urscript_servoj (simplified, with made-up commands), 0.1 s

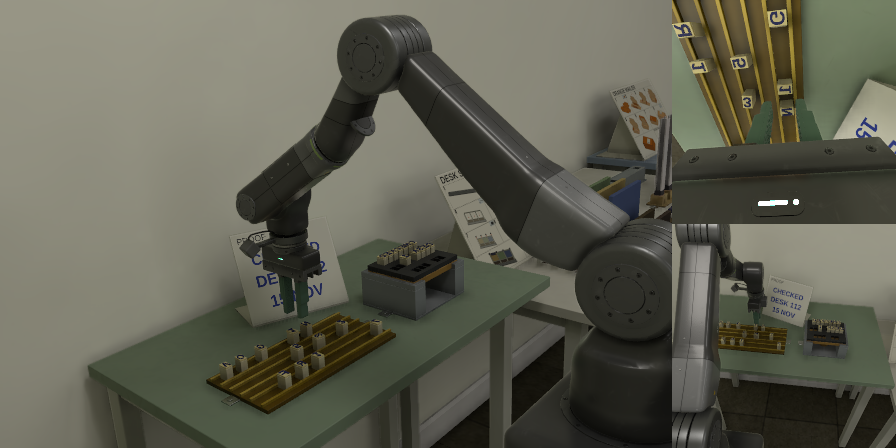R joints -5 60 64 0 56 -84, 681 -14 76, -1 0 -100, 100 -2 -1, 27. Torso joints 504. Base. Camera -202 784 609, 66 -69 -30, -73 -68 -6
servoj([-0.0830, 1.0432, 1.1203, -0.0030, 0.9830, -1.4711])
rq_move(193)
set_torso([0.504])
set_base([0.000, 0.000, 0.0000])

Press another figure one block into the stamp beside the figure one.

servoj([-0.0959, 1.0739, 1.1152, 0.0018, 0.9532, -1.4613])
set_base([0.000, 0.000, 0.0001])
